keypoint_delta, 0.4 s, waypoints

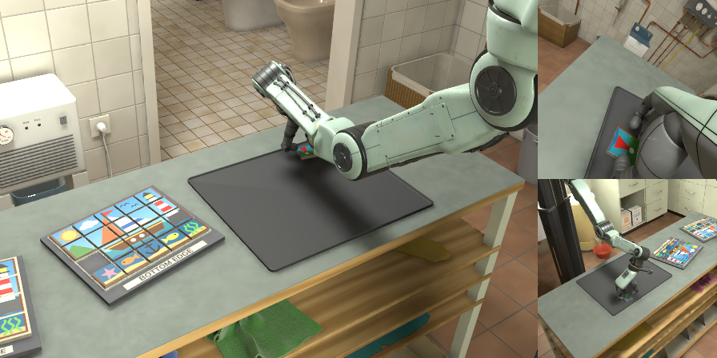R 131 875 1410, -2 100 4, 93 1 36, 30, tips 22 22 129, 22 90 131, 8 53 89, -14 48 79. Base. Camera 891, 2 57 82, 100 -4 0

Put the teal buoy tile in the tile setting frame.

R498508500497499499505499502t500500500m500500499r500500500 B500500500
